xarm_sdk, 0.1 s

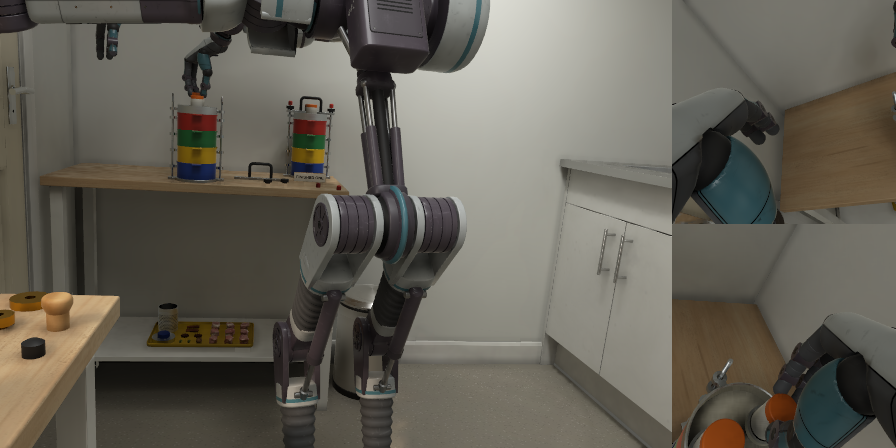R 724 303 1057, 2 1 -100, 82 57 2, 27, tips 21 34 153, 31 82 155, 6 80 155. L 572 548 1135, 0 0 -100, -98 -19 0, 119, tips 21 23 147, 30 -140 148, 6 -140 149. Base. Camera -1094 407 1023, 93 -30 -20, -29 -95 7
right.set_servo_cartesian([723.6, 303.1, 1057.3, 178.8, 0.2, 124.6])
right.set_gripper_position(193)
right.move_thumb(21.1, 34.0, 153.2)
right.move_index(30.7, 82.4, 154.9)
right.move_middle(5.6, 80.5, 154.7)
left.set_servo_cartesian([572.3, 548.1, 1134.8, -179.9, 0.1, -79.1])
left.set_gripper_position(850)
left.move_thumb(21.3, 23.2, 146.5)
left.move_index(30.1, -139.6, 147.7)
left.move_middle(6.0, -139.9, 148.8)
base.move(0.0, 0.0, 0.0)

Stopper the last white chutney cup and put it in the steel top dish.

right.set_servo_cartesian([723.5, 302.1, 1052.3, 178.8, 0.2, 124.6])
right.set_gripper_position(85)
right.move_thumb(23.3, 58.3, 146.1)
right.move_index(29.7, 65.5, 149.9)
right.move_middle(6.3, 72.4, 151.7)
left.set_servo_cartesian([572.1, 547.9, 1134.6, -179.9, 0.1, -79.1])
left.move_thumb(21.1, 23.0, 146.7)
left.move_index(30.2, -138.8, 148.0)
left.move_middle(6.0, -139.9, 148.7)
